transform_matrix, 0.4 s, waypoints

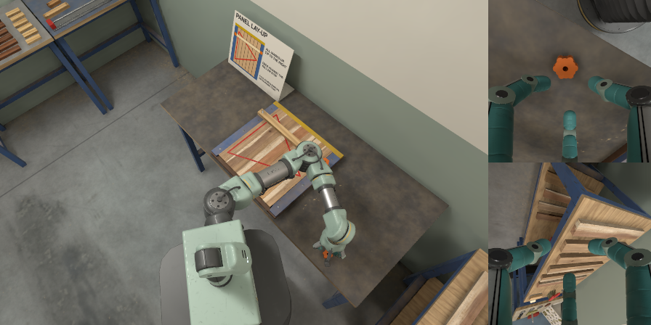R 516 -342 983, 54 -2 -84, 78 39 49, 52, tips 0 -34 146, 29 17 146, -30 17 146. L 415 81 925, 2 1 -100, -100 5 -2, 53, tips 0 34 147, 30 -17 147, -30 -17 147. Base. Camera 130 -150 2163, 2 48 -88, 98 -19 -8
right matrix: -0.321 0.778 0.541 0.516 0.920 0.392 -0.018 -0.342 -0.226 0.491 -0.841 0.983; gripper: 0.052; thumb: 0.000 -0.034 0.146; index: 0.029 0.017 0.146; middle: -0.030 0.017 0.146
left matrix: -0.050 -0.998 0.023 0.415 -0.999 0.050 0.007 0.081 -0.008 -0.023 -1.000 0.925; gripper: 0.053; thumb: 0.000 0.034 0.147; index: 0.030 -0.017 0.147; middle: -0.030 -0.017 0.147
base: 0.000 0.000 0.000

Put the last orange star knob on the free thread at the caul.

right matrix: -0.628 0.388 0.674 0.483 0.522 0.853 -0.004 -0.419 -0.577 0.350 -0.738 0.987; gripper: 0.053; thumb: 0.000 -0.035 0.146
left matrix: -0.016 -1.000 -0.002 0.411 -1.000 0.016 0.006 0.059 -0.006 0.002 -1.000 0.909; thumb: 0.000 0.035 0.147
base: 0.000 0.000 -0.001
